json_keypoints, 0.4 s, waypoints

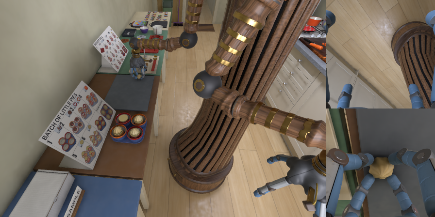R 381 -554 36, 0 0 -100, 94 34 0, 44, tips 0 -31 179, 33 0 178, 0 33 178, -31 0 178. L 110 588 223, 0 0 -100, 97 -25 0, 195, tips 0 110 179, 110 0 179, 0 -110 179, -110 0 179. Base. Camera 580 623 841, -23 -66 -72, -94 34 -1
{"right": {"points": [380.9, -553.3, 156.5, 350.5, -564.6, 36.6, 411.0, -543.0, 36.4], "thumb": [0.0, -31.3, 178.5], "index": [33.1, 0.4, 178.3], "middle": [0.2, 32.6, 178.2], "ring": [-31.2, -0.1, 178.2]}, "left": {"points": [109.8, 588.4, 343.4, 214.3, 561.4, 223.6, 5.8, 615.4, 223.1], "thumb": [0.0, 109.7, 178.9], "index": [109.8, 0.0, 178.8], "middle": [0.0, -109.8, 178.8], "ring": [-109.8, 0.0, 178.8]}, "base": [0.0, 0.0, 0.000]}

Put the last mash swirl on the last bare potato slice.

{"right": {"points": [385.5, -545.8, 221.5, 361.6, -554.9, 101.7, 407.9, -538.0, 101.3], "thumb": [0.0, -28.0, 177.3], "index": [27.5, 0.3, 176.1], "middle": [0.1, 27.7, 176.0], "ring": [-26.4, -0.1, 176.3]}, "left": {"points": [108.9, 589.4, 343.0, 213.6, 560.8, 223.8, 5.9, 617.6, 222.2]}, "base": [-0.2, 0.5, 0.000]}
